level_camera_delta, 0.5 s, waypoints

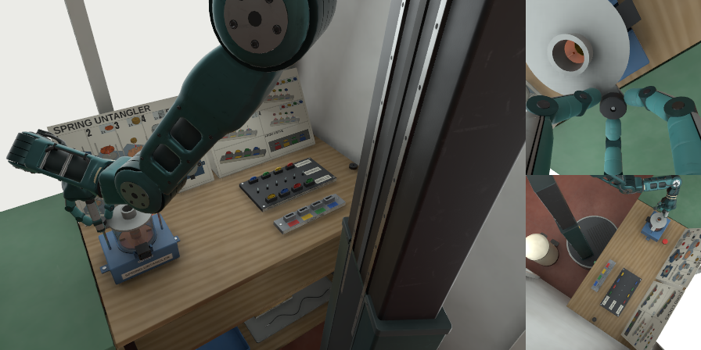R -389 596 616, 0 100 0, -52 0 -85, 31, tips 0 -24 152, 20 11 152, -21 12 152. Base. Camera 759, 0 60 80, 100 0 0

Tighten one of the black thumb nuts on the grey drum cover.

R501500499500366500504t500498500i502501500m499501500 B500500500
